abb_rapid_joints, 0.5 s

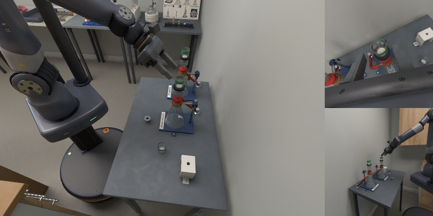R joints -60 14 106 -60 26 -102, 377 378 312, 66 38 -64, 50 -87 0, 55. Torso joints 516. Camera 688 43 627, -48 45 -75, 68 74 1
MoveAbsJ [-59.9,14.5,105.9,-59.8,26.1,-102.4], vmax, fine, tool0;
g_MoveTo 54.9;
Set_torso [516.5];

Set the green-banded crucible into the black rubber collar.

MoveAbsJ [-64.5,3.9,107.3,-49.0,34.9,-112.6], vmax, fine, tool0;
